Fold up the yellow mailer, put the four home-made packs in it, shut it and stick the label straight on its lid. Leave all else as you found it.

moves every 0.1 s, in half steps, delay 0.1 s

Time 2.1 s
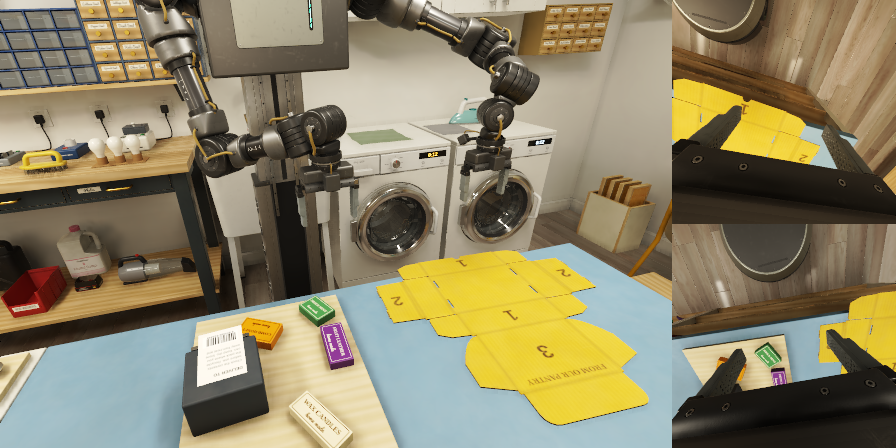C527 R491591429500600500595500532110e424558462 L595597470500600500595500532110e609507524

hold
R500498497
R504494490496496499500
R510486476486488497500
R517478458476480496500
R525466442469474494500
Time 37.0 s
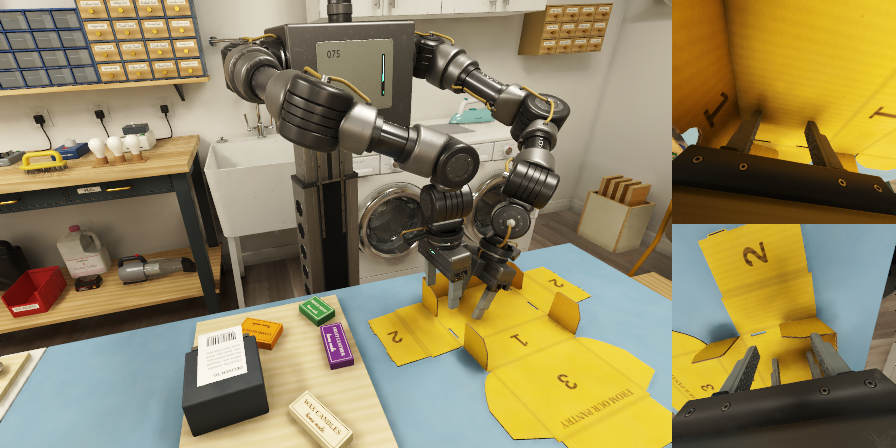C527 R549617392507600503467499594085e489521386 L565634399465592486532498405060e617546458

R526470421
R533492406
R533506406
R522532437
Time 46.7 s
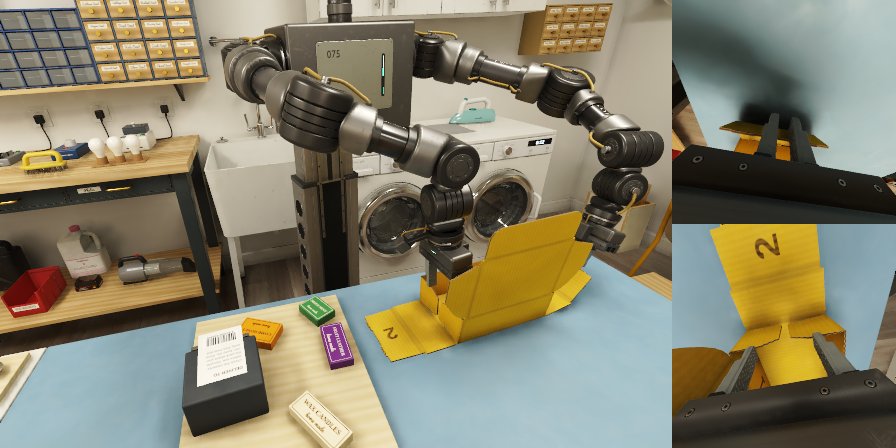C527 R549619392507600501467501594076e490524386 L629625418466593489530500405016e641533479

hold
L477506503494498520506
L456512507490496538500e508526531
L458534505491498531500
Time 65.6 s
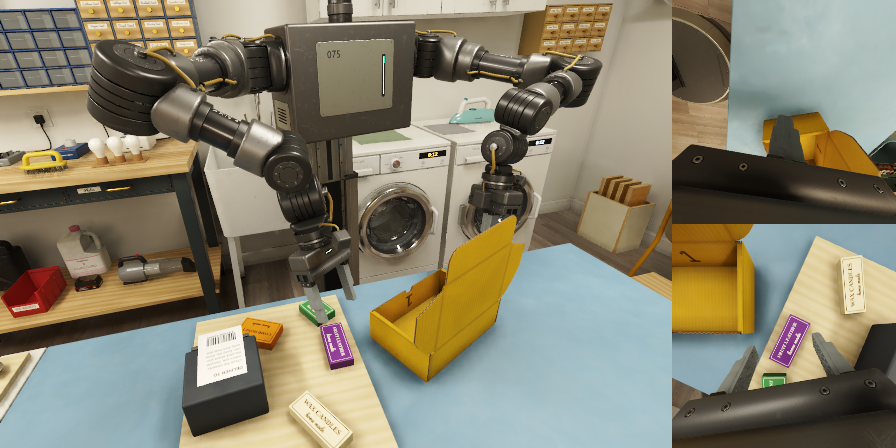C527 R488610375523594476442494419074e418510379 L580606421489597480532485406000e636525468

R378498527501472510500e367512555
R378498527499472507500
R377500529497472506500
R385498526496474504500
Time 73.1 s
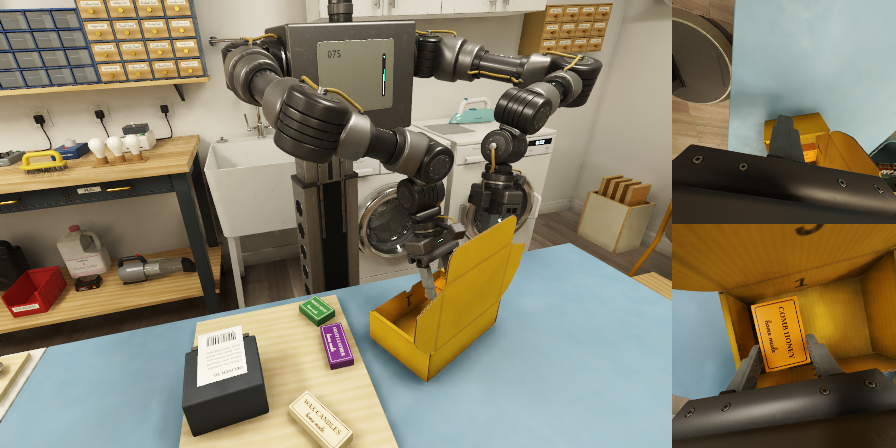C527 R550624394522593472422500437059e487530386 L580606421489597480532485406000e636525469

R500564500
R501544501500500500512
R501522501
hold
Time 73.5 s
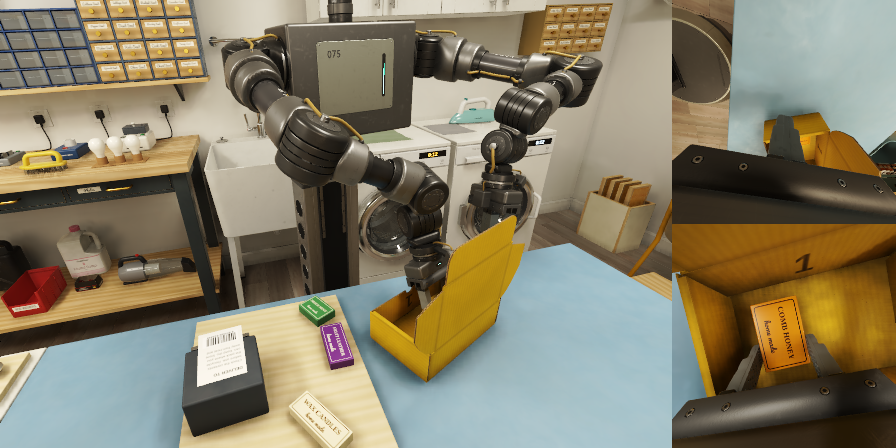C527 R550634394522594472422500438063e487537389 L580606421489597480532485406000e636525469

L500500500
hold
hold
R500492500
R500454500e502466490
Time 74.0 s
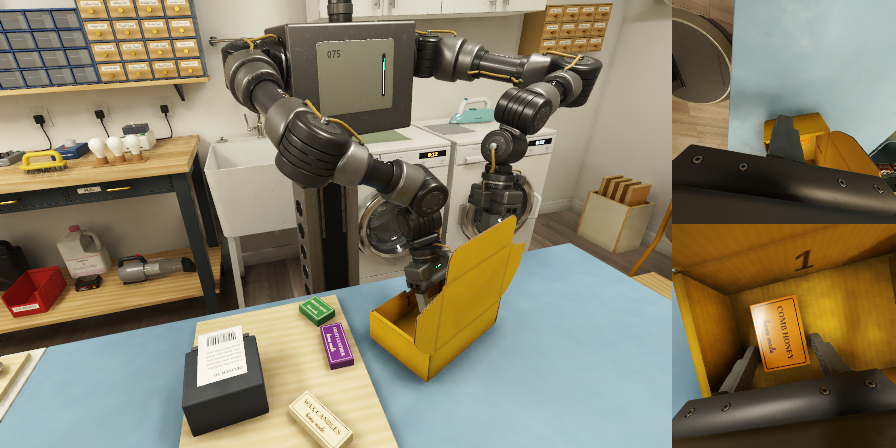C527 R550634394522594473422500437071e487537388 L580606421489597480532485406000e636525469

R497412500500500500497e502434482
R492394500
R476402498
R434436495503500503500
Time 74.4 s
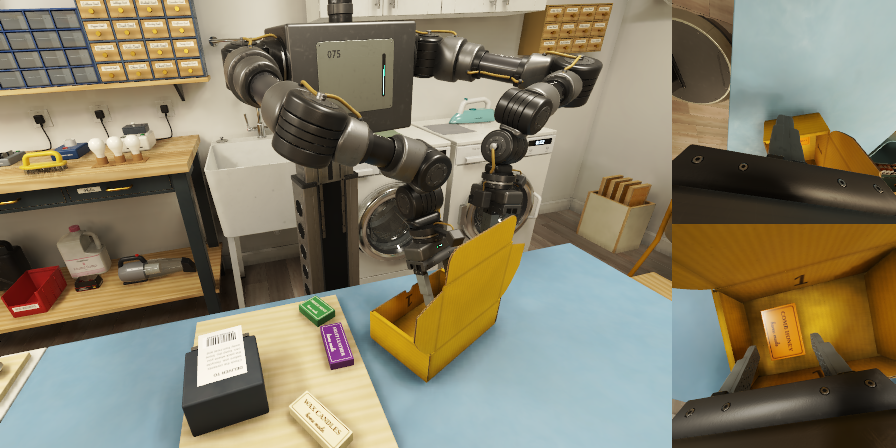C527 R549617394523593472422501437068e485523384 L580606421489597480532485406000e636525469

R390472493
R363490492504498504500
R356496493504498504500
R354498494504498504500e367488476
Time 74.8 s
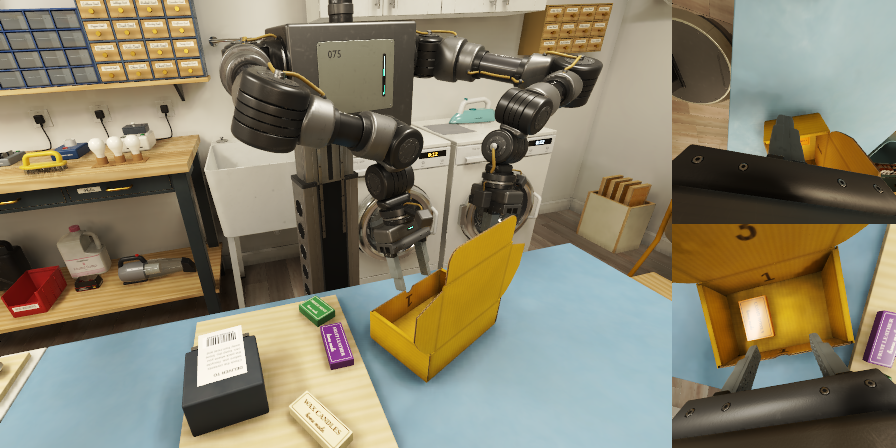C527 R527610393521594474423500437068e464520377 L580606421489597480532485406000e636525469

R354498494506500506500e359488485
R357498494506500506500e352492497
R356498493504498504500e340494511
R360498495506498503500e337494528
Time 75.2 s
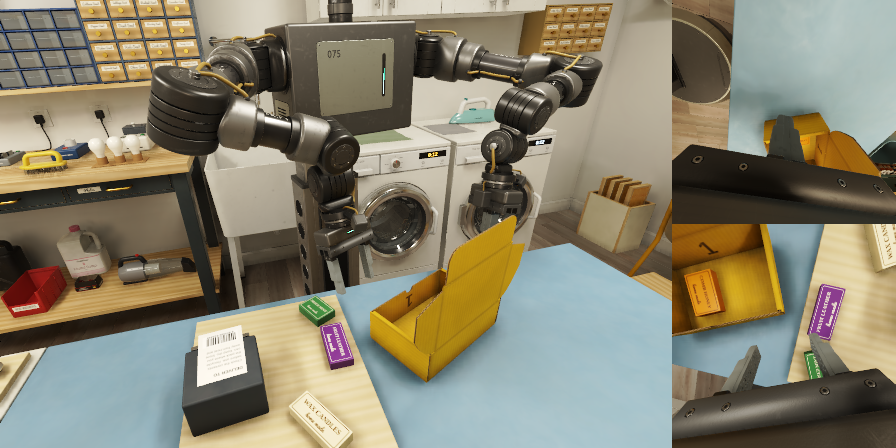C527 R496610391519596478423500436068e433518376 L580606421489597480532485406000e636525469

R377498503e355494535
R449496528503500503500
R521498550
R539498540 L506502500500500500500
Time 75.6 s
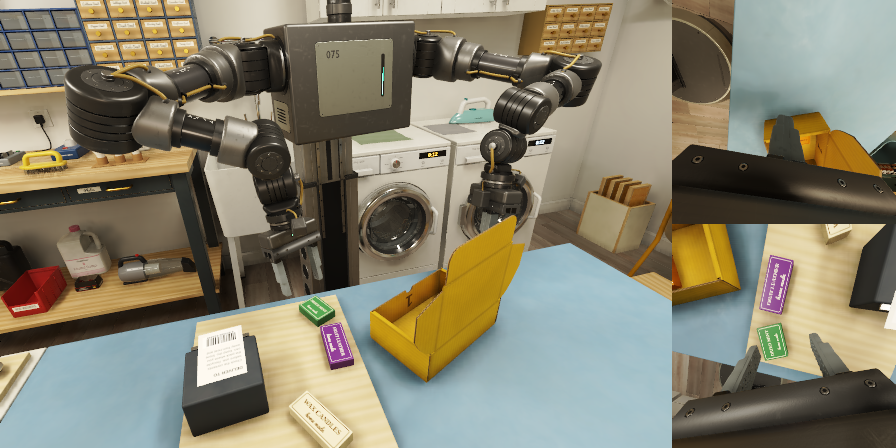C527 R478609394518596480424501436068e421518378 L579606421489597480532485406000e636525469

hold
hold
hold
hold
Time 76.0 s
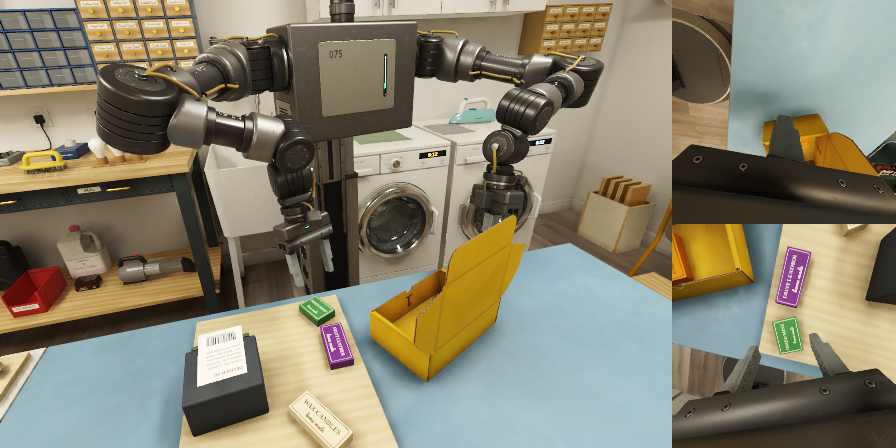C527 R482609398517597480424500436068e425518377 L580606421489597480532485406000e636525469

R503500500
R506500500
R506500500
R503500500
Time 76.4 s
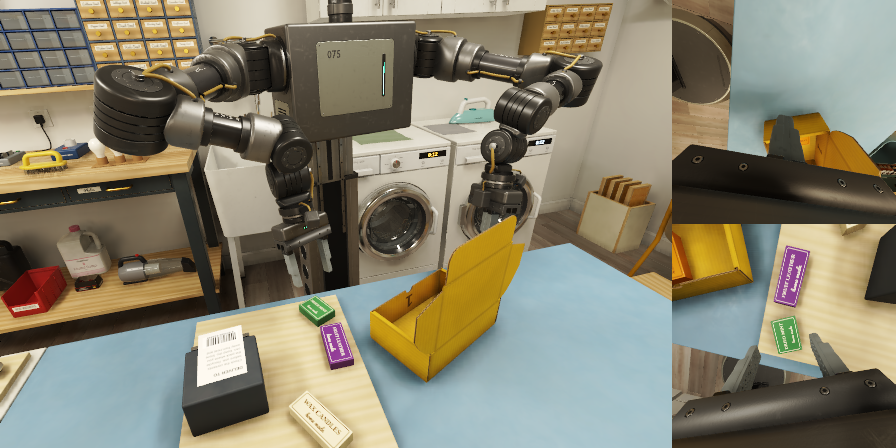C527 R482609398517597480423500436068e426518377 L581606421489597480532485406000e636525469

hold
hold
hold
R500534500
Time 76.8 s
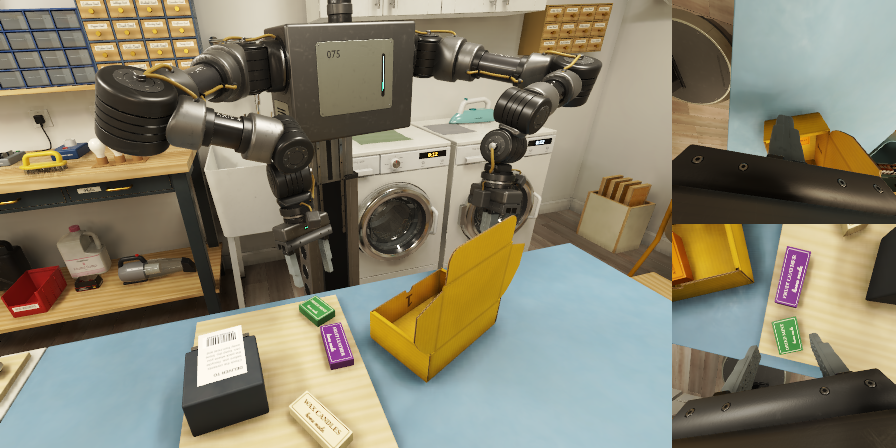C527 R483609398517597480424500436068e426518377 L580606421489597480532485406000e636525469

R497570500500498500497
R494586500
R497582500500500500500
R500566500500500500497e491548514
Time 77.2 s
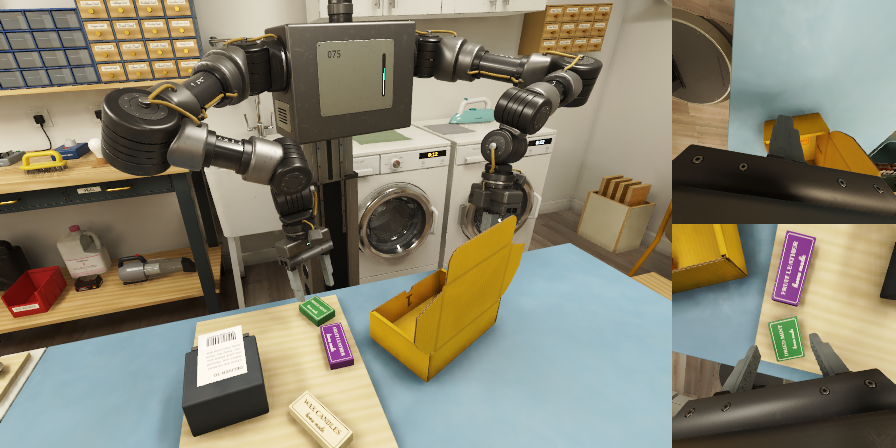C527 R482623397517597481424500435065e423531380 L580606421489597480532485406000e636525469

R501548501e491530508
R500524503
R499508501
hold
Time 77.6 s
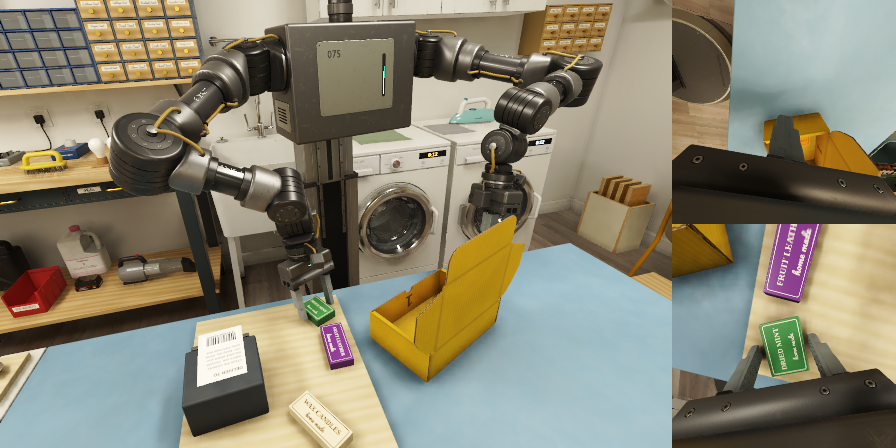C527 R482631398516597481424500435064e423535381 L580606421489597480532485406000e636525469

R500500500500500500497
hold
R501498501500500500497
R500498500
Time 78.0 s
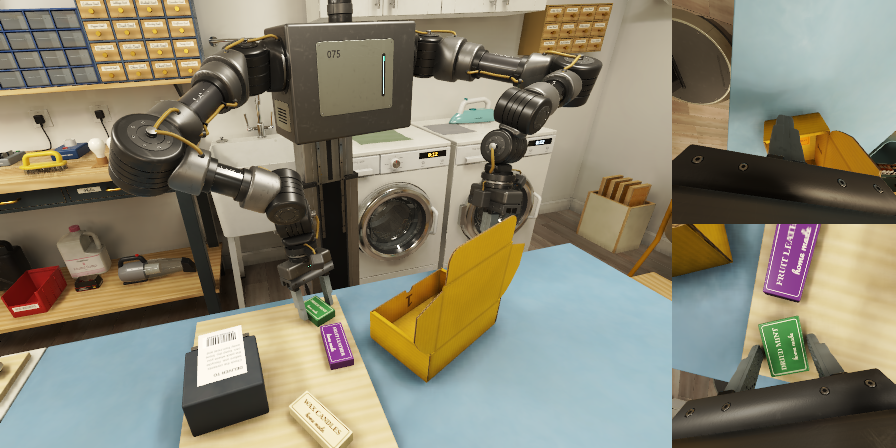C527 R482631398516597481424500435058e423535381 L580606421489597480532485406000e636525469

R500500500500500500497
hold
R500500500500500500497
hold
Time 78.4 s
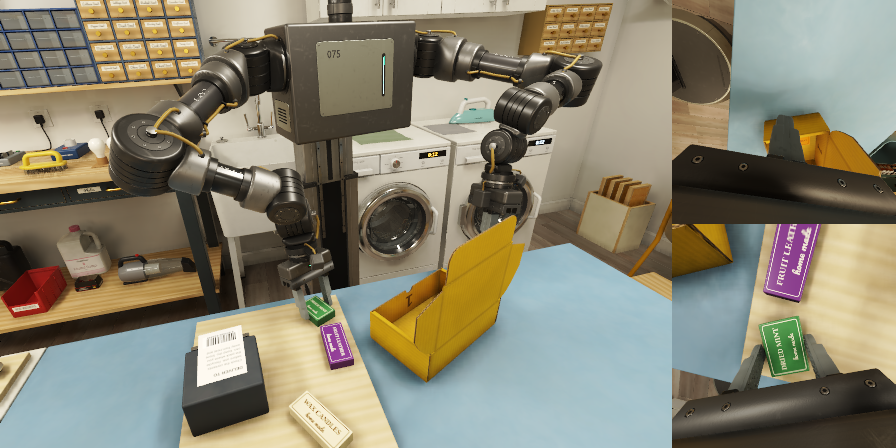C527 R482631398516597481424500435052e423535381 L580606421489597480532485406000e636525469

R500500500500500500497
hold
R500500500500500500497
hold
R500500500500500500497
hold
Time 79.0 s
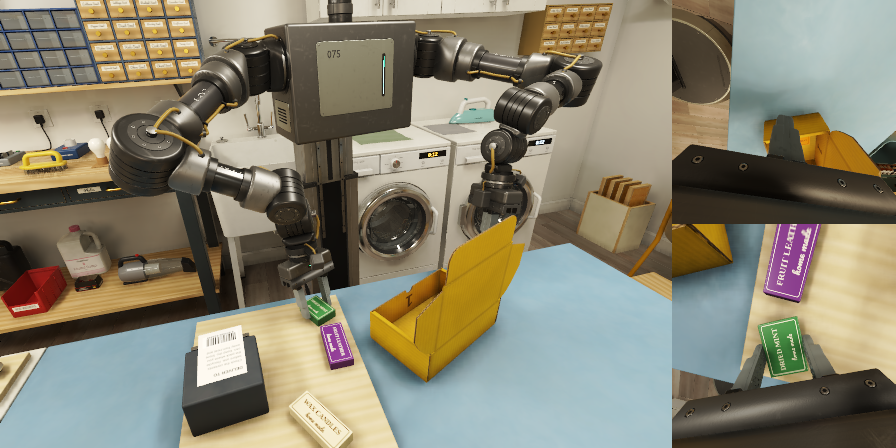C527 R482631398516597481424500435049e422535381 L580606421489597480532485406000e636525469

hold
R500500500500500500497
R499500501
R496500501
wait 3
R497458497
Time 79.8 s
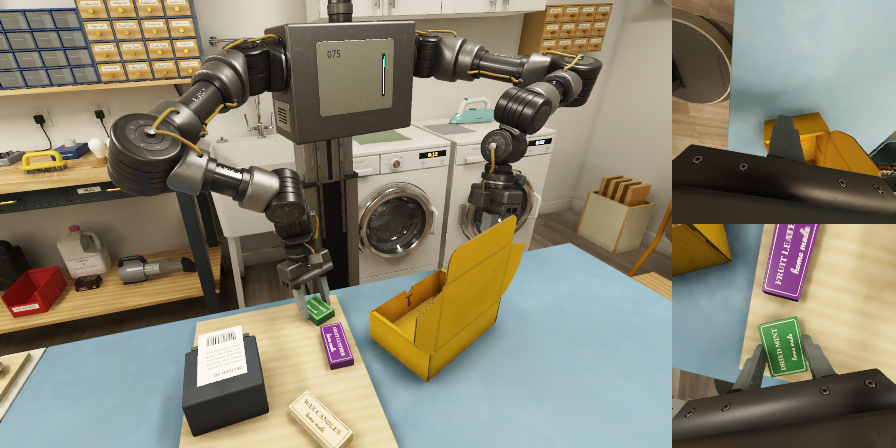C527 R482631398516597481424500435049e422535381 L580606421489597480532485406000e636525469

R492416494
R472402477499502499500
R461414460
R490442456499502499500
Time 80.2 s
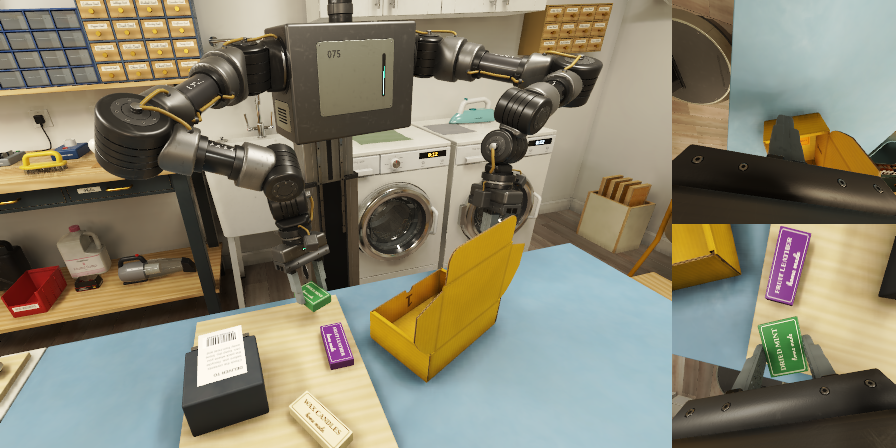C527 R478616394517596480424500436049e415522380 L581606421489597480532485406000e636525469

R539466459500502500500e537464483
R589488465500502500500e596480470
R620498471
R633502476499502501500
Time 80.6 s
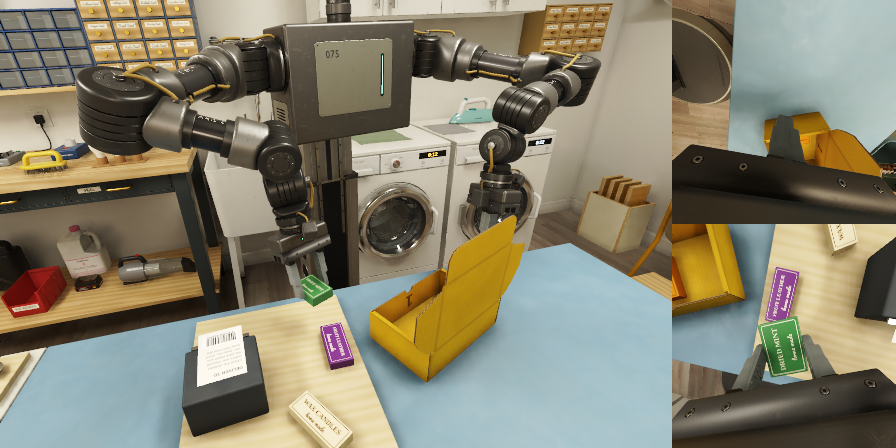C527 R488610387517596480423501437049e430517376 L580606421489597480532485406000e636525469

R632504477
R627504478499502499500
R629504477
R629504477
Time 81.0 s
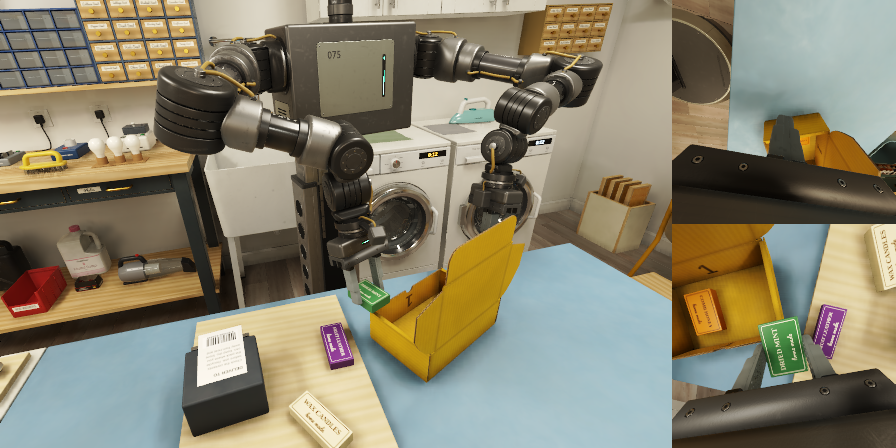C527 R516611382517596479422500438049e456519375 L580606421489597480532485406000e636525469

R625504478e609502519
R578502485
R528498495
hold
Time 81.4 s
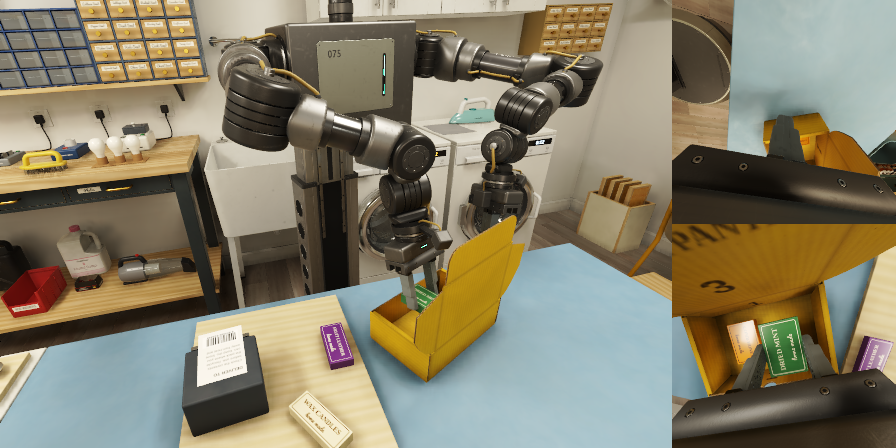C527 R537611379517596479422500438049e472519379 L581606421489597480532485406000e636525469

hold
hold
hold
R501538499
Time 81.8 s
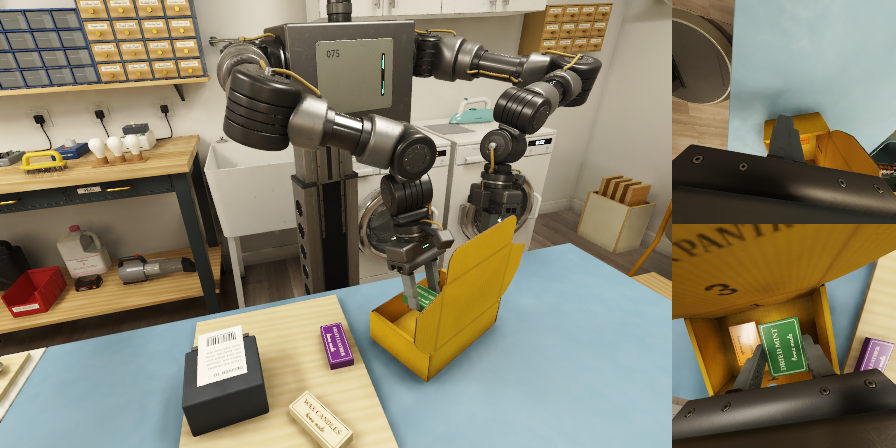C527 R536611379517596479422500437049e471519378 L580606421489597480532485406000e636525469

R501574499
R500590500499502499500
R500584500
R499566501
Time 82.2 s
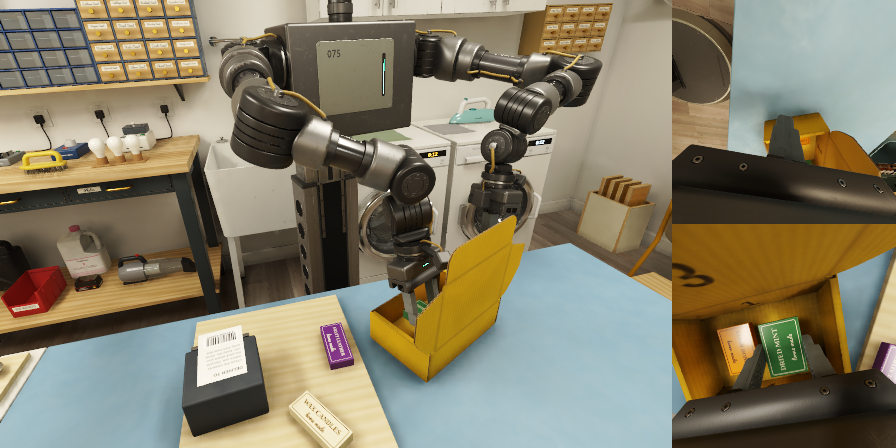C527 R537626378517596478421500438049e473531381 L580606421489597480532485406000e636525469

R501546501500500500512
R500522500
hold
hold
